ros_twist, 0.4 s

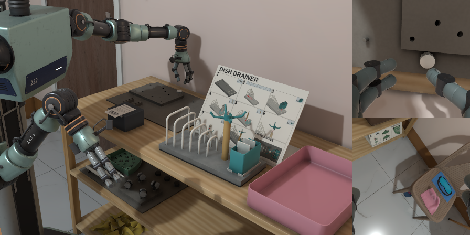R 503 -285 992, 65 -9 -75, 41 -79 45, 126, tips 0 -75 146, 12 74 147, -12 74 147. L 348 771 873, 7 -4 -100, -91 41 -8, 38, tips 0 28 145, 12 -27 147, -12 -27 147. Base. Camera 952 -1102 1606, -29 85 -43, 94 33 1

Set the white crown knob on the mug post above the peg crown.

right_twist: {linear: {x: 0.001, y: 0.000, z: 0.000}, angular: {x: 0.00, y: 0.00, z: 0.00}}
right_gripper: {position: 0.126}
right_thumb: {thumb_x: 0.000, thumb_y: 0.000, thumb_z: 0.000}
right_index: {index_x: 0.000, index_y: 0.000, index_z: 0.000}
right_middle: {middle_x: 0.000, middle_y: 0.000, middle_z: 0.000}
left_twist: {linear: {x: -0.044, y: 0.034, z: -0.032}, angular: {x: 0.06, y: 0.14, z: 0.17}}
left_gripper: {position: 0.037}
left_thumb: {thumb_x: 0.000, thumb_y: 0.000, thumb_z: 0.000}
left_index: {index_x: 0.000, index_y: 0.000, index_z: 0.000}
left_middle: {middle_x: 0.000, middle_y: 0.000, middle_z: 0.000}
cmd_vel: {linear: {x: 0.000, y: 0.000}, angular: {z: 0.000}}
